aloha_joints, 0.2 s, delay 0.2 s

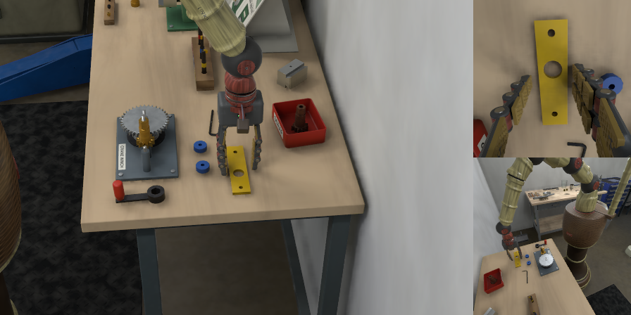R joints 12 53 12 86 1 29 -83, 658 -136 28, -1 1 -100, -94 35 1, 54. Torso joints 409. Camera 69 -1293 1181, 34 67 -66, 90 -44 1
[0.217, 0.928, 0.209, 1.495, 0.009, 0.512, -1.443, 0.41, 0.409]

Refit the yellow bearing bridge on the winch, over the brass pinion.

[0.217, 0.939, 0.212, 1.488, 0.009, 0.504, -1.442, 0.41, 0.409]
